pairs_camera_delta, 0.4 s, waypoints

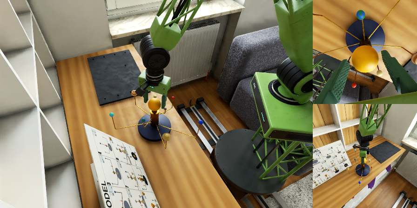R -7 -3 818, 0 66 75, -92 -30 26, 67. Base. Camera 786, 1 -66 -75

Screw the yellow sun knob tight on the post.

position x=+18 y=-52 z=-53 rotation rx=+0.0 ry=-0.1 rz=+0.1 | base forward=+0 left=+0 turn_left=+0.0
